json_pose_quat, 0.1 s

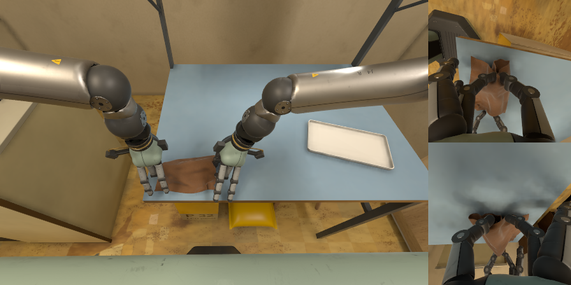R 409 -13 22, -6 40 -91, -99 -12 1, 18, tips 0 -18 145, 23 101 131, 0 17 146, -23 102 130. L 407 167 51, 8 -3 -100, 99 13 7, 0, tips 0 7 145, 23 -78 145, 0 -10 146, -23 -78 145. Base. Camera 127 -1 576, 57 -1 -82, -1 -100 0
{"right": {"position": [0.409, -0.013, 0.022], "rotation": [0.135, -0.730, 0.650, 0.160], "gripper": 0.018, "thumb": [0.000, -0.018, 0.145], "index": [0.023, 0.101, 0.131], "middle": [0.000, 0.017, 0.146], "ring": [-0.023, 0.102, 0.130]}, "left": {"position": [0.407, 0.167, 0.051], "rotation": [0.037, 0.661, 0.749, 0.016], "gripper": 0.000, "thumb": [0.000, 0.007, 0.145], "index": [0.023, -0.078, 0.145], "middle": [0.000, -0.010, 0.146], "ring": [-0.023, -0.078, 0.145]}, "base": [0.000, 0.000, 0.000]}

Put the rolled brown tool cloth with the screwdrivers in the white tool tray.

{"right": {"position": [0.409, -0.012, 0.021], "index": [0.023, 0.103, 0.129], "middle": [0.000, 0.018, 0.146], "ring": [-0.023, 0.102, 0.129]}, "left": {"thumb": [0.000, -0.019, 0.129], "middle": [0.000, 0.028, 0.121]}}
